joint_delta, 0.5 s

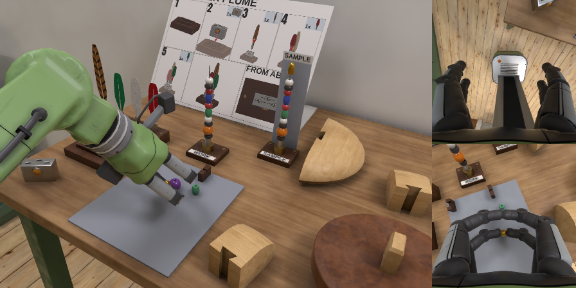R joints 0 -30 52 80 136 81 -79, 531 -281 56, 53 -33 -78, -54 -84 -1, 0, tips 18 -7 130, 18 4 129, -18 11 130, -18 -13 130. L joints -22 -37 76 77 110 159 -138, 381 76 127, 0 0 -100, 0 -100 0, 126, tips 18 74 147, 18 -74 147, -18 -74 147, -18 74 147. Torso joints 789. Base. Camera 121 -459 405, 82 23 -53, 29 -96 3

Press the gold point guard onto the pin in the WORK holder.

R503629578412456644397500t500503498i500494497m500493497r500507497 L500500500501500500500500 B500500500
